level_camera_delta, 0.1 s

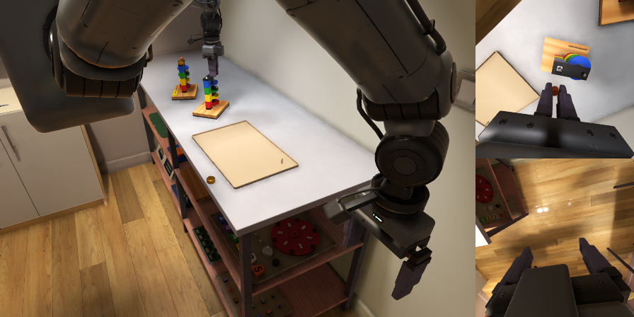R 201 427 328, 0 100 0, 43 0 -90, 94. L -116 489 1363, 0 100 0, 32 0 95, 14. Base. Camera 686, -2 57 82, 100 3 0

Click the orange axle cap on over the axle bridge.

L486484542501500500486 B500500500
